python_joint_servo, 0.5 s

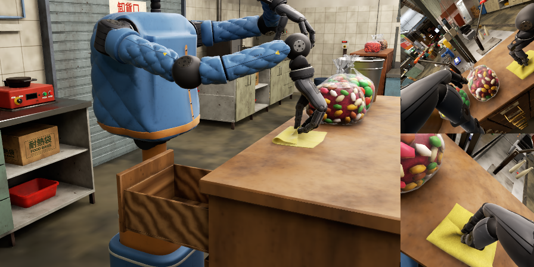R joints 73 13 -47 55 44 -94 27, 633 -166 1058, -39 0 -92, 92 1 -39, 0, tips 16 37 124, 24 52 125, 6 53 125, -13 53 122. L joints 99 29 -67 105 65 -103 67, 515 107 1273, 0 0 -100, -100 0 0, 96, tips 17 13 122, 29 -106 123, 6 -107 125, -18 -107 121. Torso joints 456. Camera 919 -1270 1328, -47 85 -25, 88 48 -1
right.servo_j([1.267, 0.220, -0.817, 0.951, 0.766, -1.648, 0.464])
right.gripper.move(0.000)
right.move_thumb(0.016, 0.037, 0.124)
right.move_index(0.024, 0.052, 0.125)
right.move_middle(0.006, 0.053, 0.125)
right.move_ring(-0.013, 0.053, 0.122)
left.servo_j([1.720, 0.509, -1.168, 1.826, 1.142, -1.789, 1.173])
left.gripper.move(0.096)
left.move_thumb(0.017, 0.013, 0.122)
left.move_index(0.029, -0.106, 0.123)
left.move_middle(0.006, -0.107, 0.125)
left.move_ring(-0.018, -0.107, 0.121)
torso.move(0.456)

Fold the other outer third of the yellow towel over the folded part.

right.servo_j([1.173, 0.342, -0.850, 1.258, 0.697, -1.529, 0.595])
right.gripper.move(0.056)
right.move_thumb(0.017, 0.010, 0.124)
right.move_index(0.027, 0.083, 0.125)
right.move_middle(0.006, 0.083, 0.124)
right.move_ring(-0.016, 0.083, 0.121)
left.servo_j([1.721, 0.509, -1.168, 1.825, 1.143, -1.790, 1.173])
